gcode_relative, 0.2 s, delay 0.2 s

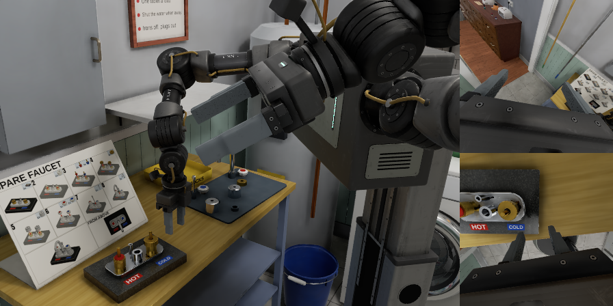R 453 -195 109, 1 -1 -100, -62 -79 0, 48. L 448 420 607, 87 -7 -48, -6 -100 4, 110. Base. Camera 509 860 758, -18 -91 -37, -98 19 2

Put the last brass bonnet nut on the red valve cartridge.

T1 G91 G1 X-26.9 Y-40.6 Z-3.5 A0.1 B-0.1 C-3.6 S48.0
